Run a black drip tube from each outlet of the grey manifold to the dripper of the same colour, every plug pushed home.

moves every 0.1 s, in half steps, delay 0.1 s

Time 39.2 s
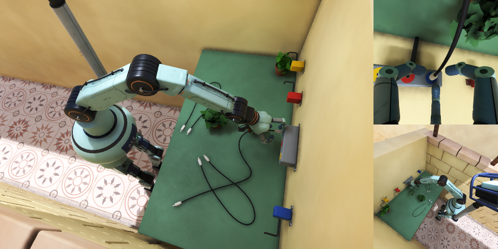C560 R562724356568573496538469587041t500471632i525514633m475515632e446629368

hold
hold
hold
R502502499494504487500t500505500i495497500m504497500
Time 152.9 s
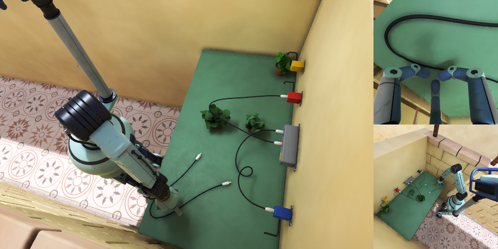C560 R450750287511598483596494528021t500478631i515509629m485508629e417608323

R587474542485450474500
R587478542487450475500
R586482540491452477500i501500500
R588486539495452479500
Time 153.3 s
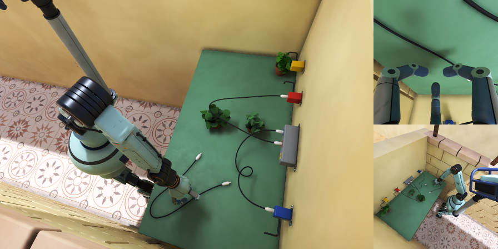C560 R470744296535592480577484562032t500476632i520512632m479512632e419606330

R587492537499454481500
R585498536503454483500
R578504531505458487500
R566512525504462492500
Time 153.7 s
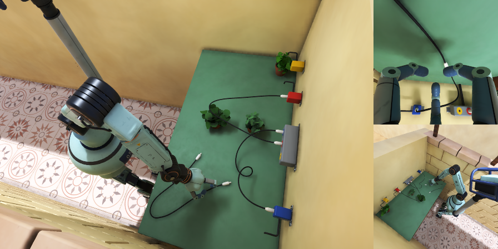C560 R489741305551586494548477585033t500476632i521512632m479512632e423609330

R551516518504470495500
R540518512504478495500
R525514507503486498500
R509506503
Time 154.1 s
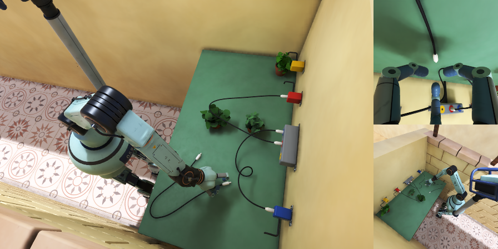C560 R501745311555583510525472593033t500476632i521512632m479512632e430617328

hold
R500500500
hold
hold
hold
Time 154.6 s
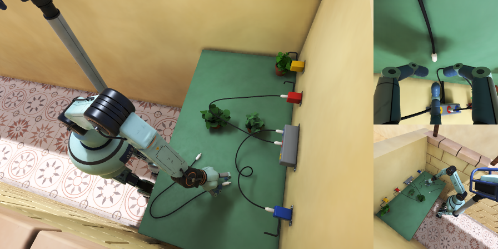C560 R502745311555583511524472593033t500476632i521512632m479512632e430617328

R507518500500498500500
R516538499
R520546498499496498500
R519542496
